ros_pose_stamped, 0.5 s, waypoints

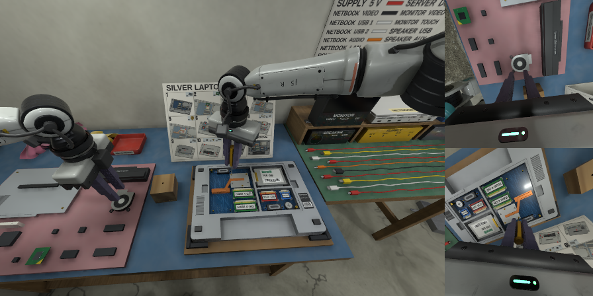R 490 -31 928, 0 -1 -100, 48 88 -1, 17. L 394 306 913, 0 0 -100, 100 5 0, 26. Base. Head 0 45. Camera 150 0 1333, 71 0 -71, 0 -100 0
right_pose: {position: {x: 0.4899, y: -0.0309, z: 0.9277}, orientation: {x: 0.247, y: 0.969, z: -0.004, w: 0.001}}
right_gripper: {position: 0.0170}
left_pose: {position: {x: 0.3940, y: 0.3063, z: 0.9132}, orientation: {x: 0.688, y: 0.726, z: 0.002, w: 0.001}}
left_gripper: {position: 0.0261}
base: {forward: 0.0000, left: 0.0000, turn_left: 0.000}
head: {pan: -0.001, tilt: 0.785}

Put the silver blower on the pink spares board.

right_pose: {position: {x: 0.4907, y: -0.0325, z: 0.9227}, orientation: {x: -0.336, y: 0.942, z: 0.001, w: 0.000}}
right_gripper: {position: 0.0000}
left_pose: {position: {x: 0.3947, y: 0.3074, z: 0.9130}, orientation: {x: 0.688, y: 0.726, z: 0.002, w: 0.001}}
left_gripper: {position: 0.0256}
head: {pan: -0.014, tilt: 0.782}
